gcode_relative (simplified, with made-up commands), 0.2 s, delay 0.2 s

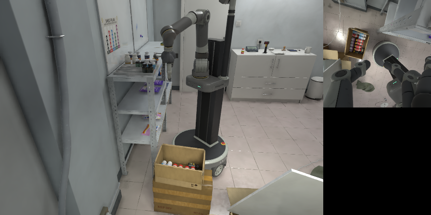R 482 84 1149, -9 -10 -99, -57 -81 13, 36, tips 0 -31 176, 30 125 157, 0 29 178, -30 125 157. Base. Camera 1325 1140 1577, -53 -72 -46, -80 60 -3

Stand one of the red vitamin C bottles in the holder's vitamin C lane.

G91 G1 X1.8 Y17.3 Z-54.3 A-0.2 B0.8 C8.0 S35.6
